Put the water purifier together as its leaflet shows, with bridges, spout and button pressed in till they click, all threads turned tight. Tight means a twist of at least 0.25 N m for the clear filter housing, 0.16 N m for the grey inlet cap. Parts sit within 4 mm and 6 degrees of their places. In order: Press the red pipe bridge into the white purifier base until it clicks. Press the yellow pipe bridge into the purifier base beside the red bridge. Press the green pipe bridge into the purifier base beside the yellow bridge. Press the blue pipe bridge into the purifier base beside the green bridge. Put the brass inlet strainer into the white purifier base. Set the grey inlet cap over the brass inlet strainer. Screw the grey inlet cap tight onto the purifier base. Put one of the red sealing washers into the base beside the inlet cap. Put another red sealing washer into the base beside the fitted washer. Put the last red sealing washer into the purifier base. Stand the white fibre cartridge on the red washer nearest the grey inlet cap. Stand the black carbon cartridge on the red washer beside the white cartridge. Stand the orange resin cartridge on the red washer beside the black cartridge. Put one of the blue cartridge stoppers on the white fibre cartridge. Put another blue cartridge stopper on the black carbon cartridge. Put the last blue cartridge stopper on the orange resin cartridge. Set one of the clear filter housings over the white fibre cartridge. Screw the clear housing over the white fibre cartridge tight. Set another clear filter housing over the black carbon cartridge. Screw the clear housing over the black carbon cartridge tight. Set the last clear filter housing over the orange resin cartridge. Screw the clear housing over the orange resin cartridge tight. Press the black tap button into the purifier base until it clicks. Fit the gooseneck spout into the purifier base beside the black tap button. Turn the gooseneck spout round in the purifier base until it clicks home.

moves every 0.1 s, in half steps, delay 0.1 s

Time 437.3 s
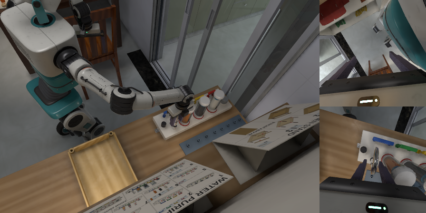C558 R546767391500600500581500558047e483673360 L424738480500600500403500477128e378628523

R500518500
hold
hold
R500500500500500500460
R500500500500500500460
R500500500500500500460
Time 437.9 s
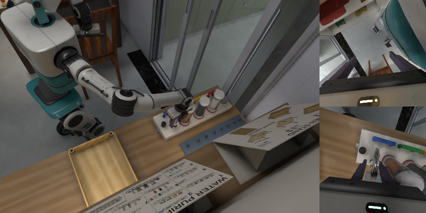C558 R546771391500600500581500558047e484676360 L424738480500600500403500477128e378628523

hold
R500500500500500500475
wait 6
R500494500
R500488500
R502484501
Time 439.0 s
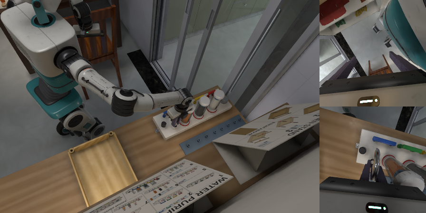C558 R546771391500600500581500558017e484675360 L424738480500600500403500477128e378628523

R502478501
R502472501
R500472500
R500488500
R500492500
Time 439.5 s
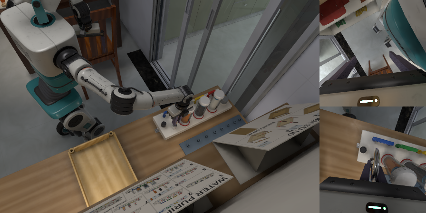C558 R546766391500600500581500558017e483673360 L424738480500600500403500477128e378628523

hold
hold
hold
hold
R497500500501508498500
R497502500501516498500
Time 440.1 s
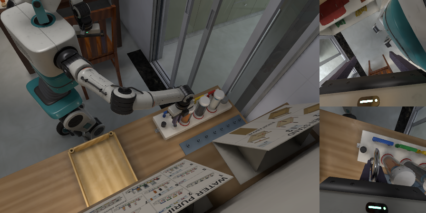C558 R546765391500600500581500558017e483672360 L424738480500600500403500477128e378628523

R497508500500514500500
R499516502500508500500
R499514502500504500500
hold
R500498500
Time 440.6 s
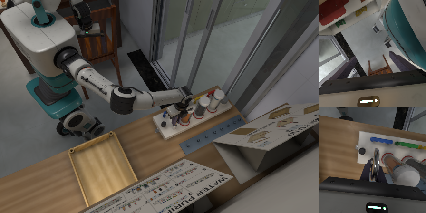C558 R546768391501600500587499550017e483672360 L424738480500600500403500477128e378628523

hold
hold
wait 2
R501498498
hold
hold
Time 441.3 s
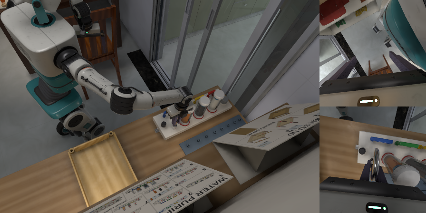C558 R546768391501600500587499550017e483672360 L424738480500600500403500477128e378628523

hold
R499510502
R499520502
R500524500
R500522500499502502500
R500524500
